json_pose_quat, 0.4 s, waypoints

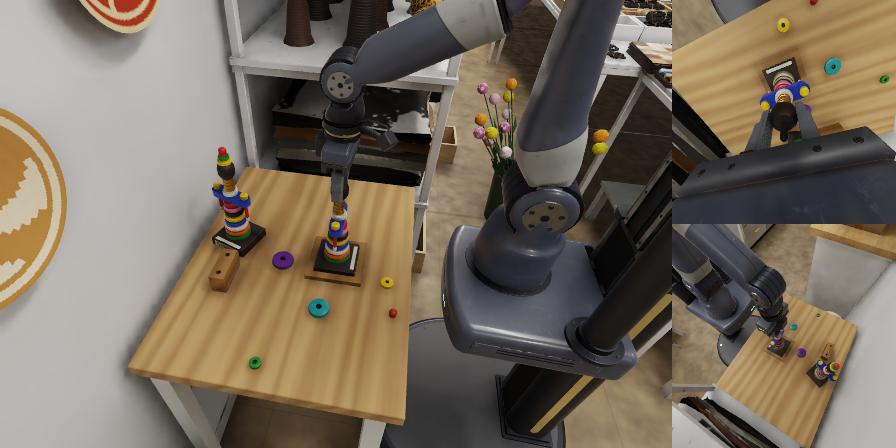R 407 -14 209, 1 0 -100, 5 100 0, 34. Base. Camera 310 577 677, 12 -72 -68, -98 -19 2
{"arm": {"position": [0.407, -0.014, 0.209], "rotation": [0.006, 0.025, 1.000, 0.000], "gripper": 0.034}, "base": [0.000, 0.000, 0.000]}

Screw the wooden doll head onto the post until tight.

{"arm": {"rotation": [0.005, 0.448, 0.894, 0.002], "gripper": 0.025}}
